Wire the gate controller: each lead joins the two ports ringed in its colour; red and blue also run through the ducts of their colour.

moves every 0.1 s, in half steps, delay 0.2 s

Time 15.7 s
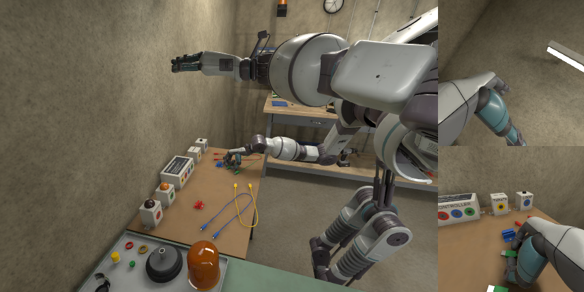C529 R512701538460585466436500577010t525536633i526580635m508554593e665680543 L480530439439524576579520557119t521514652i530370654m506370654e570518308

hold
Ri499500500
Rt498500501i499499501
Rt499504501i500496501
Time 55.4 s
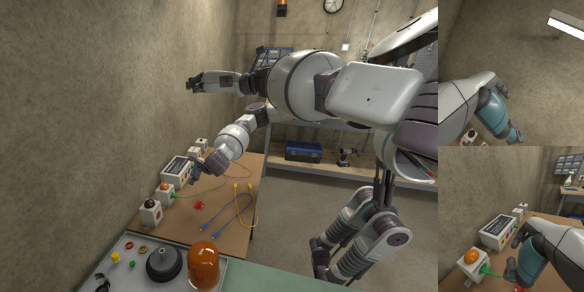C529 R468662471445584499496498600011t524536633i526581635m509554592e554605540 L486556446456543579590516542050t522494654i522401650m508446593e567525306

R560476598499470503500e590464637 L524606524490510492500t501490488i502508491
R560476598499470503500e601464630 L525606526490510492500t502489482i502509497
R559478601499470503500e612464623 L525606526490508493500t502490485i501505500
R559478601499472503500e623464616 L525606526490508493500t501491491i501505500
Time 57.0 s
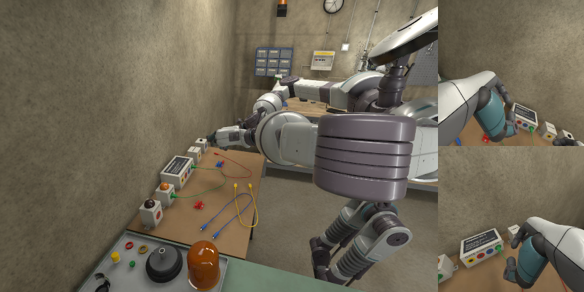C529 R497652517449580470448499586011t524536633i526581635m509554592e611588597 L499609458473560575596510526011t524464633i526420635m508446593e549541318

R499500498 L500500500
hold
L501498502
hold
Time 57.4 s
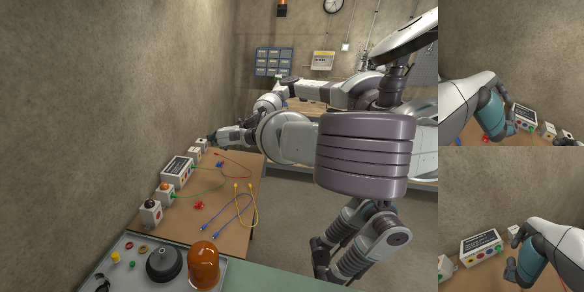C529 R497652517449580470448499586011t524536633i526581635m509554592e611588597 L499609458473560575596510526011t524464633i526419635m508446593e549541319

hold
Le500492504
Le502468514
Le504448524
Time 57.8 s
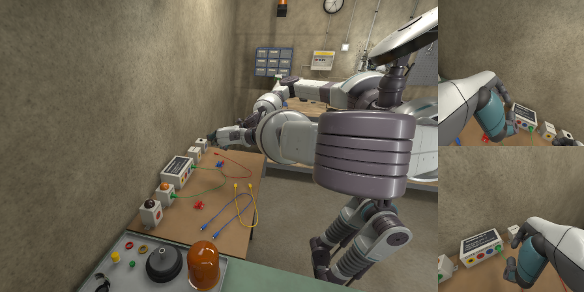C529 R497652517449580470448499586011t524536633i526581635m509554592e611588597 L499608459473560575596510526011t524464633i526419635m508446593e549541319

Le507436530
Le507440530
Le506450528
hold
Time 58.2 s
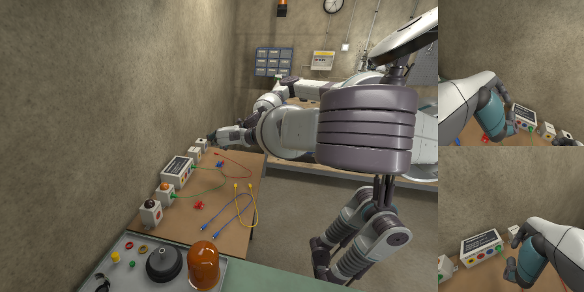C529 R497652517449580470448499586011t524536633i526581635m509554592e611588597 L499608459473560576596510526011t524464633i526419635m508446593e550530324

hold
hold
hold
hold
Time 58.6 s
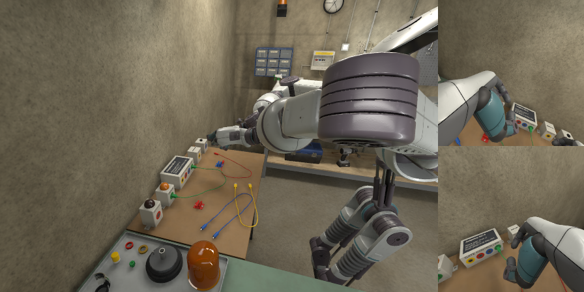C529 R497652517449580470448499586011t524536633i526581635m509554592e611588597 L499608459473560575596510526011t524464633i526419635m508446593e551527326

R504488505500494500500
R508476512498486501500 L500500500
R520466535498478501500
R534468557496470502500
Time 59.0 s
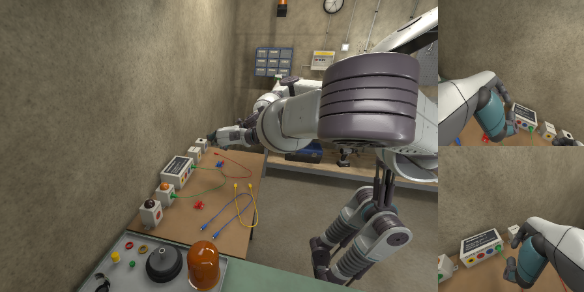C529 R497650518449580469446499584011t524536633i526581635m509554592e614587599 L499608459473560575596510526011t524464633i526419635m508446593e551527326

R548476577497468503500
R554488590497468503500
R558500594496468502500
R555506592496466502500
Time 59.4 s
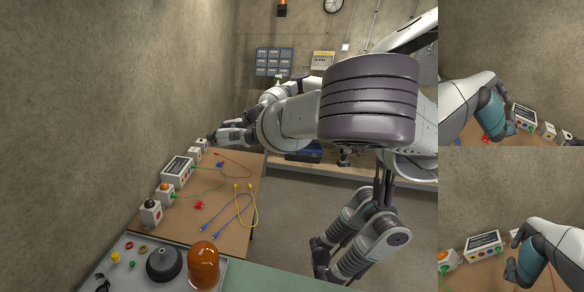C529 R505645529455579458431499572011t524536633i526581635m509554592e638581606 L499608458473560575596510526011t524464633i526419635m508446593e551527326

R550510581495466502500
R539512568495468502500
R526508543496474500500
R512504521498482501500
